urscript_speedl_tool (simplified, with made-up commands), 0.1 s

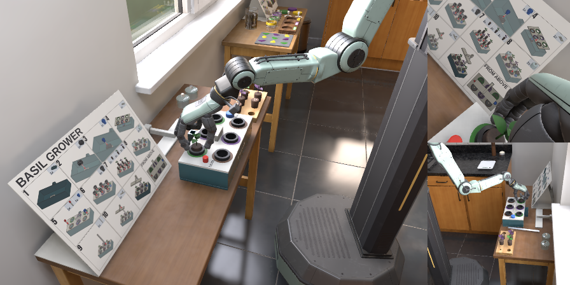R -56 622 820, 0 100 -2, -100 0 6, 44, tips 19 25 149, 30 88 150, 8 89 150, -13 49 78. Base. Camera 730, 0 60 80, 100 1 0

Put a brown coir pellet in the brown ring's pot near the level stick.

speedl(in_tool([-0.003, 0.001, -0.127, 0.00, 0.00, 0.00]), a=5)
rq_move(159)
set_thumb([0.000, 0.000, 0.000])
set_index([0.000, 0.000, 0.000])
set_middle([0.000, 0.000, 0.000])
set_ring([0.000, 0.000, 0.000])
set_base([0.000, 0.000, 0.00])
